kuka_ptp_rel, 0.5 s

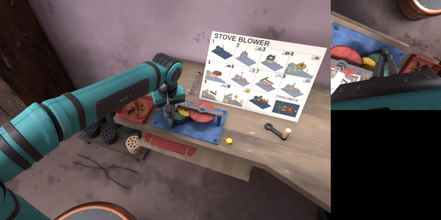R joints 2 -2 107 0 74 -55, 631 -21 904, 0 0 -100, -79 61 0, 12. Camera 235 -382 1583, 45 44 -77, 63 -78 -7

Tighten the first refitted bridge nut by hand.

PTP_REL {A1 0.13, A2 0.06, A3 -0.05, A4 0.30, A5 0.11, A6 58.00}
GRIP(0.0)
